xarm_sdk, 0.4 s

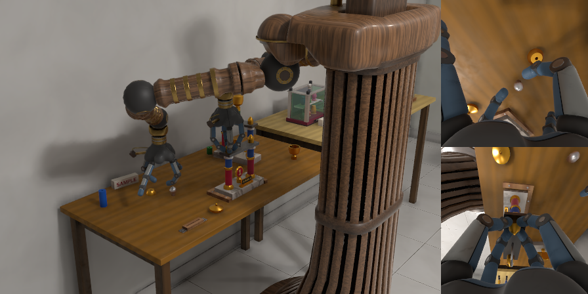R 445 75 933, 0 -9 -100, 78 -63 6, 20, tips 0 -20 178, 20 0 177, -1 20 179, -20 0 178. L 632 281 788, 0 0 -100, 97 24 -1, 49, tips 0 34 165, 146 0 158, 0 -34 164, -145 0 159. Base. Camera -878 1619 1713, 62 -70 -36, -75 -66 -1
right.set_servo_cartesian([444.5, 74.9, 933.1, 176.7, 4.3, 50.7])
right.set_gripper_position(88)
right.move_thumb(0.0, -19.6, 178.2)
right.move_index(20.2, 0.0, 176.9)
right.move_middle(-0.7, 20.3, 179.1)
right.move_ring(-20.3, 0.2, 178.4)
left.set_servo_cartesian([632.0, 281.1, 788.4, -179.7, 0.0, 103.7])
left.set_gripper_position(214)
left.move_thumb(0.0, 34.5, 164.6)
left.move_index(145.7, -0.2, 157.5)
left.move_middle(0.0, -34.2, 164.0)
left.move_ring(-144.6, -0.1, 158.9)
base.move(0.0, 0.0, 0.0)

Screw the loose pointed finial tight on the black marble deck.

right.set_servo_cartesian([444.8, 75.4, 935.7, 177.5, 4.9, 62.6])
right.set_gripper_position(110)
right.move_thumb(0.0, -22.4, 177.9)
right.move_index(22.0, 0.4, 176.9)
right.move_middle(-0.6, 23.5, 178.6)
right.move_ring(-23.6, 0.0, 177.9)
left.set_servo_cartesian([631.9, 281.1, 788.5, -179.7, 0.0, 103.7])
left.set_gripper_position(212)
left.move_thumb(0.0, 33.9, 164.1)
left.move_index(145.8, -0.2, 157.4)
left.move_middle(-0.1, -34.5, 164.2)
left.move_ring(-146.9, -0.1, 157.0)
